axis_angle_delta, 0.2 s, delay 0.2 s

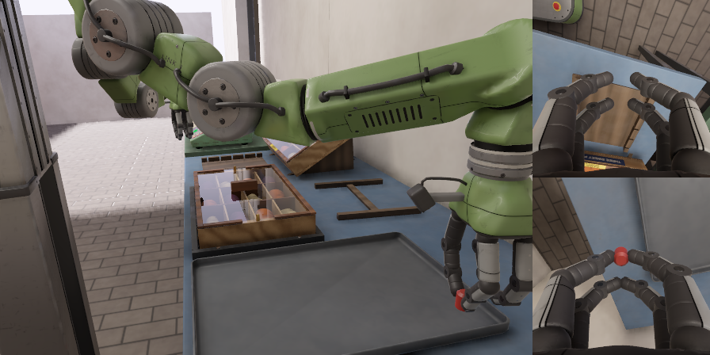R 480 -556 125, 0 0 -100, 36 93 0, 12, tips 18 -14 146, 18 14 146, -18 5 143, -18 -6 143. L 276 539 142, 0 0 -100, -12 99 0, 19, tips 19 17 146, 18 -17 146, -18 -17 146, -18 16 147. Base. Camera 129 -829 398, 30 90 -31, 94 -33 -4

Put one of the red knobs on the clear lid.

right position: -1.6 5.6 0.1; gripper: 0.0; thumb: 0.0 1.2 -0.6; index: 0.0 -1.9 -0.8; middle: 0.0 -1.0 -0.5; ring: 0.0 1.1 -0.5
left position: 0.0 0.0 0.0; thumb: 0.0 0.0 0.0; index: 0.0 0.0 0.0; middle: 0.0 0.0 0.0; ring: 0.0 0.0 0.0
base: 0.0 0.0 0.0
